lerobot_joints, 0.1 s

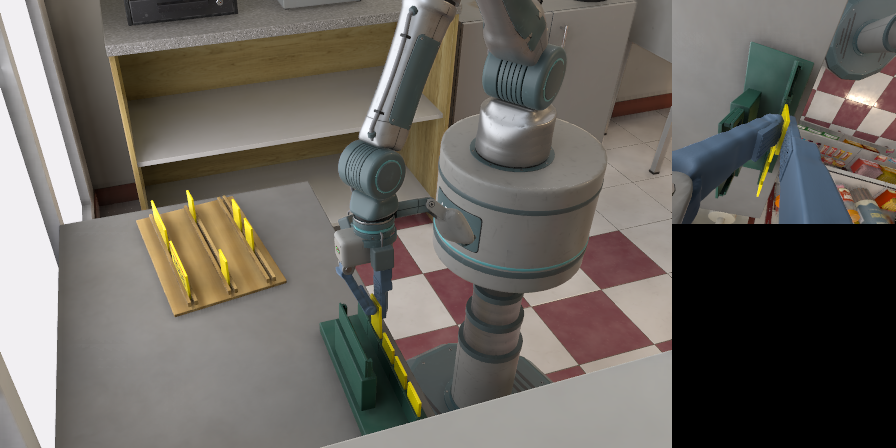R joints -21 34 114 15 28 -69, 497 214 103, 2 14 -99, -98 21 1, 3. Torso joints 250. Camera 952 897 862, -39 -71 -58, -87 49 -1
{"j1.pos": -21.2, "j2.pos": 34.3, "j3.pos": 114.1, "j4.pos": 15.0, "j5.pos": 28.2, "j6.pos": -69.5, "grip.pos": 4, "t1.pos": 249.7}

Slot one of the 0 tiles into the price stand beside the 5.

{"j1.pos": -21.1, "j2.pos": 34.6, "j3.pos": 113.9, "j4.pos": 15.1, "j5.pos": 28.0, "j6.pos": -69.7, "grip.pos": 0, "t1.pos": 249.7}
